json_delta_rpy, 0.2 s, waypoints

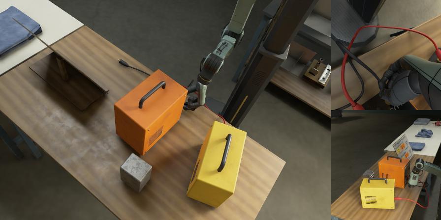R 174 354 69, 69 33 -65, -71 9 -70, 14, tips 20 48 148, 31 82 150, 8 80 149, -14 52 67. Base. Camera 49 1135 1118, 14 -55 -83, -91 -40 12

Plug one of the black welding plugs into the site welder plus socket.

{"arm": {"position": {"x": 2.0, "y": 7.1, "z": -0.1}, "rotation": {"roll": 0.1, "pitch": -0.1, "yaw": -0.1}, "grip": 0.00, "thumb": {"thumb_x": 3.6, "thumb_y": 26.0, "thumb_z": -11.1}, "index": {"index_x": -2.0, "index_y": -14.3, "index_z": -4.0}, "middle": {"middle_x": -0.7, "middle_y": -13.7, "middle_z": -5.8}, "ring": {"ring_x": 0.0, "ring_y": 0.5, "ring_z": 0.4}}}
